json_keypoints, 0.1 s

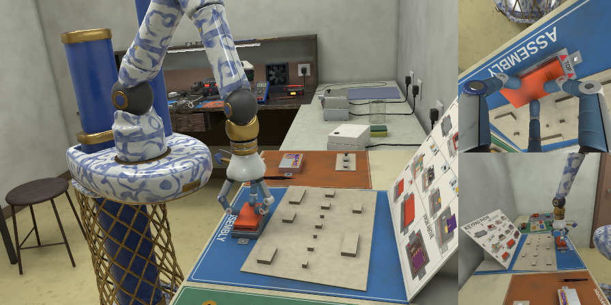R 417 64 39, 0 0 -100, 47 88 0, 37, tips 0 -32 135, 21 12 132, -20 12 132. Base. Camera 1035 -498 474, -73 61 -32, 66 74 -10
{"arm": {"points": [416.5, 64.3, 158.8, 403.2, 39.1, 38.8, 429.8, 89.5, 38.8], "thumb": [0.0, -32.0, 134.9], "index": [20.5, 12.1, 131.9], "middle": [-20.4, 11.9, 131.8]}, "base": [0.0, 0.0, 0.000]}

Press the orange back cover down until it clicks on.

{"arm": {"points": [417.1, 63.6, 156.6, 408.3, 46.2, 36.7, 426.1, 80.1, 36.5], "thumb": [0.0, -16.0, 127.9], "index": [10.5, 6.1, 126.9], "middle": [-10.4, 5.9, 126.8]}, "base": [-0.1, 0.1, 0.000]}
